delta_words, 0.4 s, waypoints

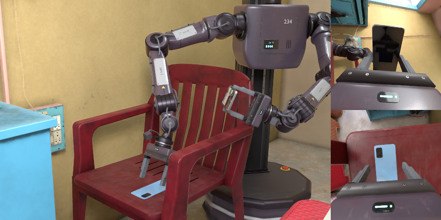R -44 593 1346, -29 91 -31, -73 0 68, 94. L 229 290 1330, -93 -37 5, 37 -93 4, 75. Camera 1056, 0 24 97, 100 0 0

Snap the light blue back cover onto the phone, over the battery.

R right 1 down 7 near 1 L right 0 tipaway 0 close 10
